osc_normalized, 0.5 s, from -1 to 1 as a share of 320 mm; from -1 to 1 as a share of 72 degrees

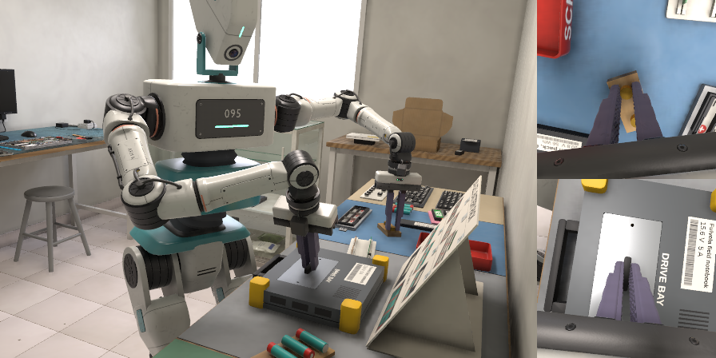R 425 43 61, -20 37 -91, 88 47 0, 9. L 286 510 30, 0 1 -100, -63 -77 0, 17. Base. Camera 1172 -663 492, -77 59 -23, 60 80 5

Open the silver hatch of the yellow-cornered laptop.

[0.065, 0.033, 0.071, 0.000, 0.000, 0.000, 1.00, 0.000, 0.000, 0.000, 0.000, 0.000, 0.000, 0.82, 0.000, 0.000, 0.000]
